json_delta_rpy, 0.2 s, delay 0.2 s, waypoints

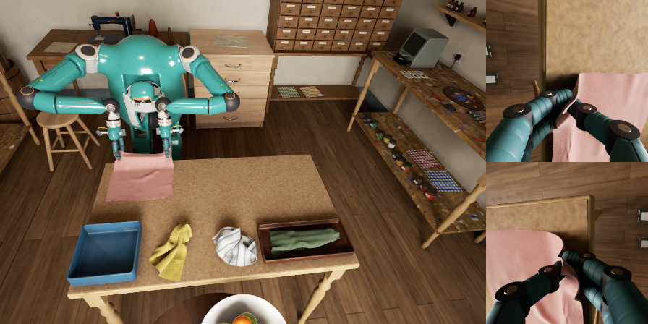R 368 -119 55, 34 -1 -94, -94 2 -34, 0, tips 0 -6 146, 12 3 147, -12 3 147. L 369 103 56, 35 -1 -94, 94 0 35, 0, tips 0 7 146, 12 -2 147, -12 -4 147. Base. Camera 1422 249 1000, -71 15 -69, 14 99 7

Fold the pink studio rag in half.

{"right": {"position": {"x": 15.8, "y": 0.2, "z": 20.8}, "rotation": {"roll": 0.0, "pitch": 2.5, "yaw": 0.0}, "thumb": {"thumb_x": 0.0, "thumb_y": 21.6, "thumb_z": -12.0}, "index": {"index_x": 0.0, "index_y": -19.1, "index_z": -10.1}, "middle": {"middle_x": 0.0, "middle_y": -17.1, "middle_z": -9.1}}, "left": {"position": {"x": 16.9, "y": -0.2, "z": 21.1}, "rotation": {"roll": 0.0, "pitch": 5.3, "yaw": -0.1}, "thumb": {"thumb_x": 0.0, "thumb_y": -22.8, "thumb_z": -12.6}, "index": {"index_x": 0.0, "index_y": 17.6, "index_z": -9.3}, "middle": {"middle_x": 0.0, "middle_y": 19.7, "middle_z": -9.8}}}
